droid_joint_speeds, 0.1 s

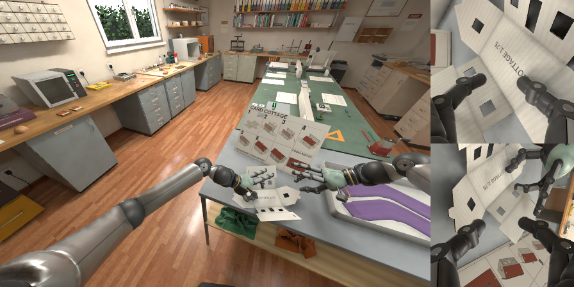R joints 49 73 -52 91 -64 34 31, 524 -319 976, 16 76 -63, 12 62 78, 40, tips 0 -30 145, 23 103 129, 0 28 146, -23 103 129. L joints 42 15 -54 90 -55 -21 74, 525 -157 895, 16 -76 -64, -57 46 -68, 37, tips 0 28 144, 23 -101 130, 0 -28 146, -23 -101 130. Torso joints 762. Base. Camera 137 7 1499, 76 8 -64, 10 -100 0

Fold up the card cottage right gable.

[0.00, 0.00, 0.00, 0.00, 0.00, 0.00, 0.00, 0.68, 0.000, 0.000, 0.000, 0.000, 0.000, 0.000, 0.000, 0.000, 0.000, 0.000, 0.000, 0.000, 0.00, 0.00, 0.00, 0.00, 0.00, 0.00, 0.00, 0.55, 0.000, 0.000, 0.000, 0.000, 0.000, 0.000, 0.000, 0.000, 0.000, 0.000, 0.000, 0.000, 0.000, 0.000, 0.000, 0.00]
